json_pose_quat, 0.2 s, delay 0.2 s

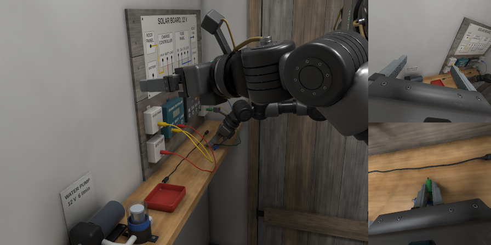R 606 -297 16, 66 9 -75, 13 -99 0, 14. L 448 430 447, 90 -41 -15, -41 -91 -1, 110. Base. Camera 210 959 553, 36 -88 -31, -93 -36 -6
{"right": {"position": [0.606, -0.297, 0.016], "rotation": [0.023, -0.933, -0.061, -0.354], "gripper": 0.014}, "left": {"position": [0.448, 0.430, 0.447], "rotation": [0.136, 0.740, -0.162, 0.638], "gripper": 0.110}, "base": [0.000, 0.000, 0.000]}

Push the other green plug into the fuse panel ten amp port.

{"right": {"position": [0.596, -0.323, 0.061], "rotation": [0.017, -0.935, -0.051, -0.351], "gripper": 0.000}}
